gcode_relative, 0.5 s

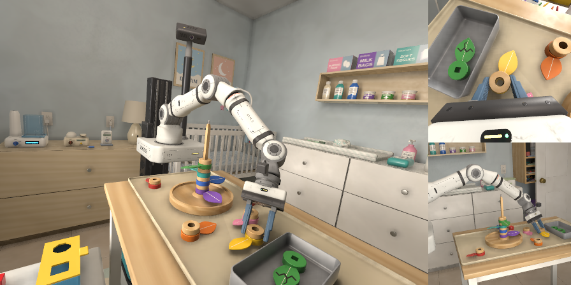R 812 -86 28, 27 -50 -82, -88 -48 1, 45. Base. Camera 1093 -462 320, -78 60 -16, 59 80 10

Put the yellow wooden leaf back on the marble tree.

G91 G1 X-50.4 Y17.4 Z65.0 A0.0 B0.2 C-28.8 S36.0
